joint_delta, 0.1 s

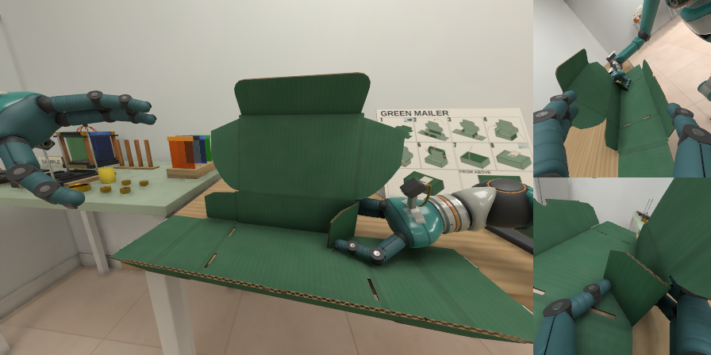R joints 42 44 -20 92 112 -62 -7, 489 -84 802, 6 95 -32, 92 7 38, 42, tips 0 -24 143, 12 39 147, -12 31 146. L joints 11 74 12 115 143 -62 -27, 390 232 963, 13 -96 -26, -76 8 -65, 124, tips 0 72 145, 12 -70 147, -12 -70 147. Torso joints 409. Base. Head 7 16. Camera 190 11 986, 96 12 -27, 12 -99 0

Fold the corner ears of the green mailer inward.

R496494493487486503482504t500492502i500492499m500499500 L488505483515485521618501t500500500i500501500m500501500 E499499
